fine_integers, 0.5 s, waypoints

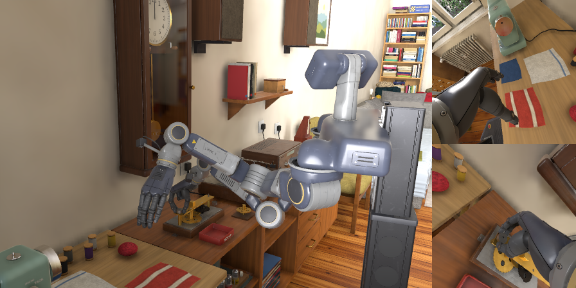R 616 -152 99, -1 0 -100, 100 -6 -1, 19, tips 15 29 124, 24 62 125, 6 63 125, -10 41 57, -22 42 51. L 533 210 248, 12 -11 -99, 3 -99 11, 96, tips 15 12 123, 21 -106 124, 4 -106 125, -13 -107 122, -28 -104 102. Base. Camera -1 1128 709, 34 -91 -24, -94 -35 2
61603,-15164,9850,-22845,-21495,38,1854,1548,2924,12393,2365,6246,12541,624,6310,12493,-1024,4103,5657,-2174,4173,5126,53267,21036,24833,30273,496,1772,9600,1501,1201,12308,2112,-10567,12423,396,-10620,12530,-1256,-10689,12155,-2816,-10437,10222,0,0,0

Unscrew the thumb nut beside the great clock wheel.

61595,-15202,9860,-9252,-30002,-22,327,1649,5124,11692,2175,5166,12153,614,5321,12096,-1007,4290,5581,-2134,4176,5100,53271,21041,24830,30272,500,1768,9600,1501,1195,12310,2112,-10563,12425,396,-10616,12531,-1257,-10692,12153,-2816,-10436,10223,-5,19,2
